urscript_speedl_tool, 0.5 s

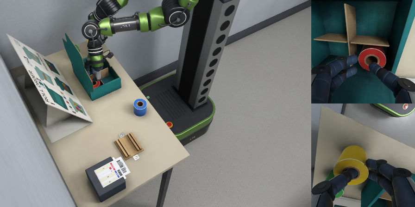R -237 1072 1118, -9 98 -16, 88 0 -48, 10, tips 0 -14 145, 12 13 146, -12 13 146. L -227 1058 885, -23 97 5, 49 16 -86, 20, tips 0 19 145, 12 -18 147, -12 -18 147. Base. Camera 1152, 5 82 57, 100 -6 0

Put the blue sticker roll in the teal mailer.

speedl(in_tool([-0.214, 0.061, -0.075, -0.06, -0.01, 0.31]), a=5) # right
rq_move(255) # right
set_thumb([0.000, 0.000, 0.000]) # right
set_index([0.000, 0.000, 0.000]) # right
set_middle([0.000, 0.000, 0.000]) # right
speedl(in_tool([0.028, 0.155, -0.043, 0.06, -0.27, -1.91]), a=5) # left
rq_move(214) # left
set_thumb([0.000, 0.000, 0.000]) # left
set_index([0.000, 0.000, 0.000]) # left
set_middle([0.000, 0.000, 0.000]) # left
set_base([0.000, 0.000, 0.000])
